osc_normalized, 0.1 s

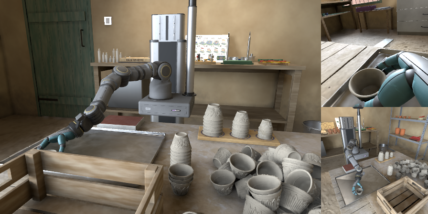R 728 -235 28, 78 10 -61, 13 -99 0, 58, tips 13 4 105, 18 74 106, 3 75 105. Base. Camera 1308 284 379, -94 -21 -25, -22 97 0

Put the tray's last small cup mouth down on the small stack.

[0.000, 0.000, 0.000, 0.000, 0.000, 0.000, -0.33, -0.001, 0.015, 0.000, 0.000, -0.012, 0.000, 0.003, -0.016, 0.000, 0.000, 0.000, 0.000]
